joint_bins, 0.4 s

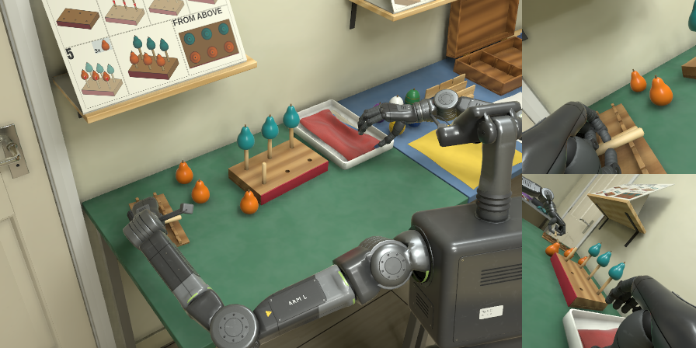R joints 111 30 -96 76 156 -34 -69, 644 33 95, 15 56 -82, 17 80 58, 62, tips 15 8 124, 21 85 125, 4 85 125, -13 86 121, -27 88 109. L joints -22 71 60 79 101 -58 -17, 458 663 42, 34 -21 -91, -93 -22 -30, 2, tips 18 -34 106, 18 -57 108, 7 -44 67, -10 -42 60, -21 -40 55. Torso joints 111. Base. Camera -673 643 1083, 77 -16 -62, -21 -98 0

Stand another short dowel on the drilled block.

128 128 128 128 128 128 128 166 128 128 128 128 128 128 128 128 128 128 128 128 128 128 128 118 129 150 151 111 124 136 0 128 128 128 128 128 128 128 128 128 128 128 128 128 128 128 128 128 128 128
